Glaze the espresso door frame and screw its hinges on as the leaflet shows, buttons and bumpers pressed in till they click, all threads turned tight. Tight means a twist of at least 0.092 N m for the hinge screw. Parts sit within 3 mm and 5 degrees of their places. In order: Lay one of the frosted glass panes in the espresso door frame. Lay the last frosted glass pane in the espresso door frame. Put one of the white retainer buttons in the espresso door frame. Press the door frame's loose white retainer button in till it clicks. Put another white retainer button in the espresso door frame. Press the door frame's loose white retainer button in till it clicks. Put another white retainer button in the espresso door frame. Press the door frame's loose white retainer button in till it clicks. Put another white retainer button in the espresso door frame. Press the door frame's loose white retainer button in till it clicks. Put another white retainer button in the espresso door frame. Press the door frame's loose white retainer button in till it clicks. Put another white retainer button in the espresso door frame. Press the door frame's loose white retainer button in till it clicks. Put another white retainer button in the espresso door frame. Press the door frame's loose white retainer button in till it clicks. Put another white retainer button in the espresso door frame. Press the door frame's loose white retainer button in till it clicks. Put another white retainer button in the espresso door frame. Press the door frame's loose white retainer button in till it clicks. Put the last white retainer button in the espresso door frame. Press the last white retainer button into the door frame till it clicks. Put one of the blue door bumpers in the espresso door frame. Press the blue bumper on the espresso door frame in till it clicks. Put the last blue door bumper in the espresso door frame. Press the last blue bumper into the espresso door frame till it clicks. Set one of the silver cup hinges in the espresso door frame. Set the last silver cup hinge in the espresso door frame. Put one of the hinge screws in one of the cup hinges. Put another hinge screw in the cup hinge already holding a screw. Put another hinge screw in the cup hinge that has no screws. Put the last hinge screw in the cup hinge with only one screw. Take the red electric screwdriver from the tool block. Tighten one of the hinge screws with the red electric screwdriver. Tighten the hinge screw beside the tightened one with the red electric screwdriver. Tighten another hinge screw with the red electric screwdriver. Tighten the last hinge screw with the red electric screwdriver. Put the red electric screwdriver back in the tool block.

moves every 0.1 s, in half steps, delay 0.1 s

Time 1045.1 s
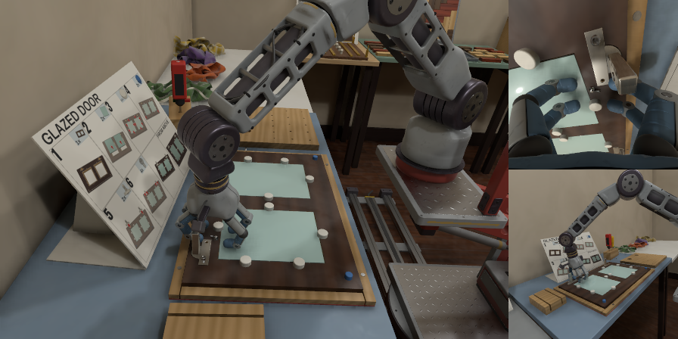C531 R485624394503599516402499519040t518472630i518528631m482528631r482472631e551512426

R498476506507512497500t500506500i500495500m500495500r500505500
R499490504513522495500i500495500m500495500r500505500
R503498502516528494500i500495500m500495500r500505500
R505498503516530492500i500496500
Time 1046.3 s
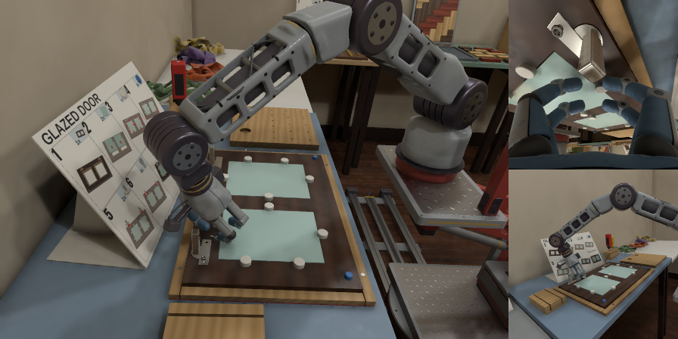C531 R487620396524592532420500560026t518479631i518520630m482521631r482479631e545523422

hold
R502508501502500501500
R502516501
R500520500
R499516502
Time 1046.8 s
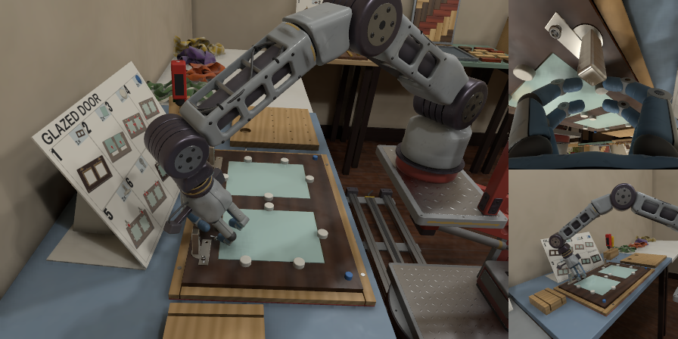C531 R487621397524591533420499560026t518479630i518521630m482521631r482479631e545524421

hold
hold
hold
Rt500504501i500497501m500496500r500504500
R500504500t500505501i500496501m500495500r500505500
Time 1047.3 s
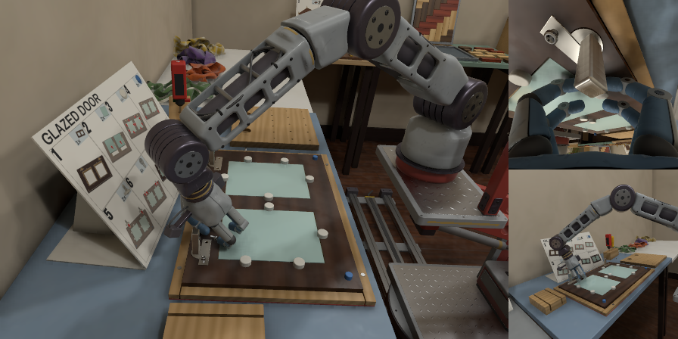C531 R487623397524592533420499560025t518479630i518520630m482521631r482479631e544524421

Ri500495500m500495500r500505500
R500502500t500503500i500495500m500495500r500505500
Rt500502500i500495500m500495500r500505500
Rt500502500i500495500m500495500r500505500
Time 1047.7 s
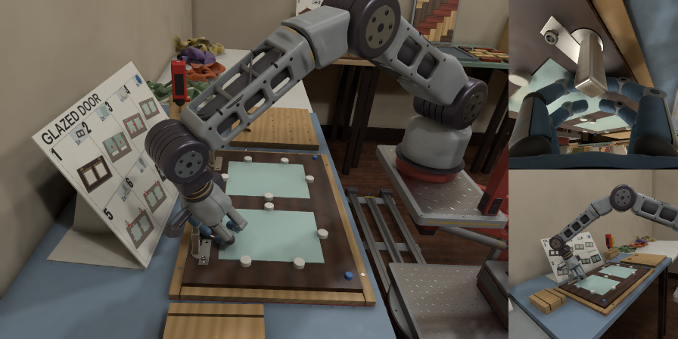C531 R487623397523592533420499560015t518484630i518515630m482515631r482485631e544524421

Rt500503500i500495500m500495500r500505500
Rt500498500i500501500m500495500r500505500
Rm500495500r500505500
Rm500495500r500505500
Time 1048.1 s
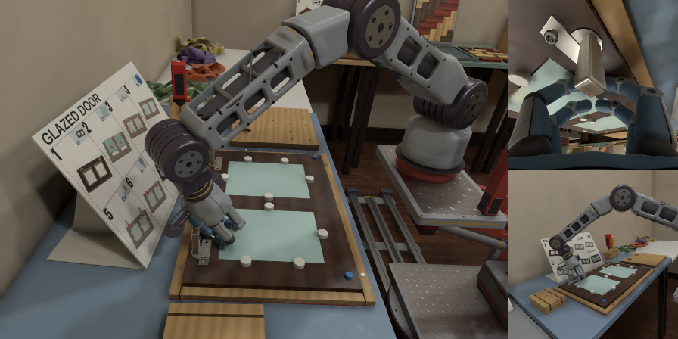C531 R487623397523592533420499560013t518485630i518513630m482509631r482491631e544524421

Rt500502500i500498500m500499499r500501499
R501502498t500504499i500495498m500497497r500504497
Rt500505499i500493498m500496497
hold
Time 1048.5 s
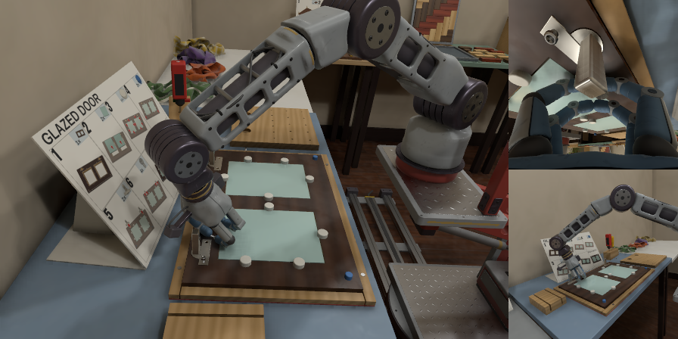C531 R487623397524591533420499560012t518485630i518513630m482507630r482493630e544524421

Rr500504498
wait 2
R500496500
R500490500
R500482500i500494497r500503498
R500482500t500503499i500496498m500498499r500501499
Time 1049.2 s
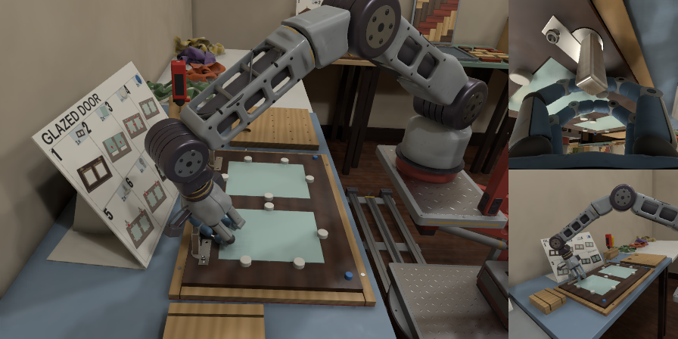C531 R487622397524591533420499560012t518485631i518513631m482506630r482494630e544524421

R500488500
hold
hold
hold
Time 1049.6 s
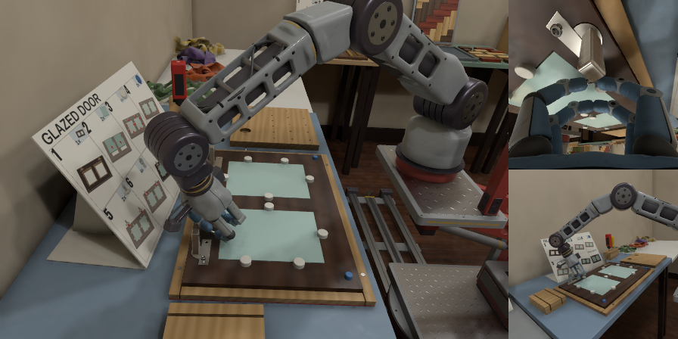C531 R487620397524591533420499560012t518486631i518513631m482506630r482493630e545523422

R500494500
R500488500
R499484504499502502500
R499484512496508502500
R497486532495518504500
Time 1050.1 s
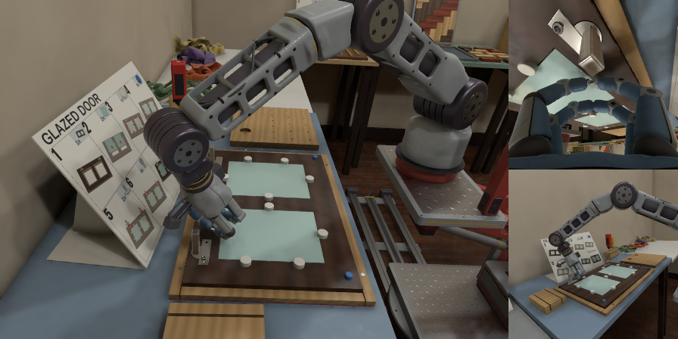C531 R487618397523592533420499560012t518486631i518513631m482506630r482493630e545522422

R494492553493530507500
R494498567491536509500
R496502568489538509500
R496506568490538510500
